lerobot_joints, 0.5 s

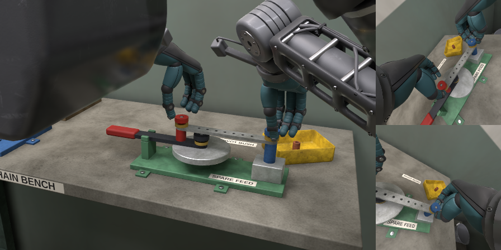R joints 16 43 -37 128 12 -91 62, 456 -208 109, 0 -1 -100, 97 -24 0, 14, tips 10 31 124, 20 63 125, 4 57 124, -13 57 122. L joints 70 30 -91 115 36 -70 66, 457 -27 126, -1 1 -100, -89 45 1, 40, tips 15 -19 124, 21 -74 125, 4 -74 126, -13 -75 122. Torso joints 463. Base. Camera -218 -278 383, 87 31 -38, 34 -94 1
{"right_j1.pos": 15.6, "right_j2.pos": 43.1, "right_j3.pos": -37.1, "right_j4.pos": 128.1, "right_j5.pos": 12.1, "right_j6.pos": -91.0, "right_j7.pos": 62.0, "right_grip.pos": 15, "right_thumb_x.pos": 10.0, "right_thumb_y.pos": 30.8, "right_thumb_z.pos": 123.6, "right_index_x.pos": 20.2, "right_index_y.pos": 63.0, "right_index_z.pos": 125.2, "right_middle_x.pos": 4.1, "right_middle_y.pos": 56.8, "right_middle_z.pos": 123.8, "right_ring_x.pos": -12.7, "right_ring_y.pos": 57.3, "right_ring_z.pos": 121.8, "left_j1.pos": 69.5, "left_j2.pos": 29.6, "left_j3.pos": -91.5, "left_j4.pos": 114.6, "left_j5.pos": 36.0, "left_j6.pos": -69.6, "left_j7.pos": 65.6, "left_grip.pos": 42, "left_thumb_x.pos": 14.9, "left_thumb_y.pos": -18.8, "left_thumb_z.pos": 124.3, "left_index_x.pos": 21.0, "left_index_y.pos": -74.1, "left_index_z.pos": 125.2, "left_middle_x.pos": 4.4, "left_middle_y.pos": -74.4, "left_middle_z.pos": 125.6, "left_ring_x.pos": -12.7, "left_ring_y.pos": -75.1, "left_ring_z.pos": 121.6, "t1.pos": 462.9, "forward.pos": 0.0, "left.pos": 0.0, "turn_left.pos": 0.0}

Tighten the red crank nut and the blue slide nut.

{"right_j1.pos": 15.7, "right_j2.pos": 43.0, "right_j3.pos": -37.3, "right_j4.pos": 128.2, "right_j5.pos": 11.9, "right_j6.pos": -90.8, "right_j7.pos": 62.1, "right_grip.pos": 0, "right_thumb_x.pos": 23.0, "right_thumb_y.pos": 45.8, "right_thumb_z.pos": 118.6, "right_index_x.pos": 20.4, "right_index_y.pos": 52.1, "right_index_z.pos": 121.3, "right_middle_x.pos": 4.5, "right_middle_y.pos": 56.0, "right_middle_z.pos": 122.7, "right_ring_x.pos": -12.7, "right_ring_y.pos": 57.3, "right_ring_z.pos": 121.8, "left_j1.pos": 69.6, "left_j2.pos": 29.8, "left_j3.pos": -91.5, "left_j4.pos": 114.6, "left_j5.pos": 36.0, "left_j6.pos": -69.5, "left_j7.pos": 65.5, "left_grip.pos": 42, "left_thumb_x.pos": 14.8, "left_thumb_y.pos": -19.0, "left_thumb_z.pos": 124.3, "left_index_x.pos": 21.2, "left_index_y.pos": -74.5, "left_index_z.pos": 125.8, "left_middle_x.pos": 4.4, "left_middle_y.pos": -75.0, "left_middle_z.pos": 125.6, "left_ring_x.pos": -12.7, "left_ring_y.pos": -74.3, "left_ring_z.pos": 121.6, "t1.pos": 462.8, "forward.pos": 0.0, "left.pos": -0.1, "turn_left.pos": 0.0}
